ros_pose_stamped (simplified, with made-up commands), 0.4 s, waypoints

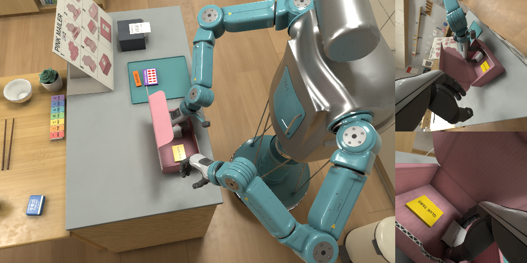R 541 -38 837, 0 0 -100, 100 6 0, 56, tips 15 8 124, 21 78 125, 4 79 125. L 517 215 1003, 38 17 -91, -42 91 0, 30, tips 16 -24 125, 21 -69 126, 4 -70 125. Base. Camera 581 501 1907, -11 -44 -89, -98 17 4
right_pose: {position: {x: 0.5413, y: -0.0383, z: 0.8374}, orientation: {x: 0.686, y: 0.728, z: 0.002, w: 0.001}}
right_gripper: {position: 0.0555}
right_thumb: {thumb_x: 0.0150, thumb_y: 0.0081, thumb_z: 0.1243}
right_index: {index_x: 0.0210, index_y: 0.0781, index_z: 0.1254}
right_middle: {middle_x: 0.0045, middle_y: 0.0791, middle_z: 0.1252}
left_pose: {position: {x: 0.5166, y: 0.2154, z: 1.0034}, orientation: {x: -0.209, y: 0.954, z: 0.045, w: 0.211}}
left_gripper: {position: 0.0301}
left_thumb: {thumb_x: 0.0156, thumb_y: -0.0244, thumb_z: 0.1245}
left_index: {index_x: 0.0214, index_y: -0.0694, index_z: 0.1258}
left_middle: {middle_x: 0.0043, middle_y: -0.0696, middle_z: 0.1253}
base: {forward: 0.0000, left: 0.0000, turn_left: 0.000}

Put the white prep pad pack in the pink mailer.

right_pose: {position: {x: 0.5419, y: -0.0389, z: 0.8378}, orientation: {x: 0.686, y: 0.727, z: 0.001, w: 0.001}}
right_gripper: {position: 0.0765}
right_thumb: {thumb_x: 0.0150, thumb_y: 0.0037, thumb_z: 0.1243}
right_index: {index_x: 0.0211, index_y: 0.0940, index_z: 0.1250}
right_middle: {middle_x: 0.0039, middle_y: 0.0949, middle_z: 0.1250}
left_pose: {position: {x: 0.5169, y: 0.2153, z: 1.0033}, orientation: {x: -0.209, y: 0.954, z: 0.045, w: 0.211}}
left_gripper: {position: 0.0305}
left_thumb: {thumb_x: 0.0157, thumb_y: -0.0249, thumb_z: 0.1245}
left_index: {index_x: 0.0214, index_y: -0.0699, index_z: 0.1258}
left_middle: {middle_x: 0.0038, middle_y: -0.0697, middle_z: 0.1254}
base: {forward: 0.0000, left: 0.0001, turn_left: 0.000}
